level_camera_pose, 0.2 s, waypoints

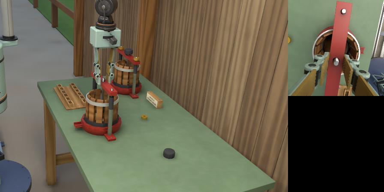R -137 579 1470, 0 100 0, -89 0 -45, 34. Base. Camera 832, 4 40 91, 100 -9 0
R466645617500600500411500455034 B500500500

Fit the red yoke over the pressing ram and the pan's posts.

R466648617500600500411500455047 B501500500
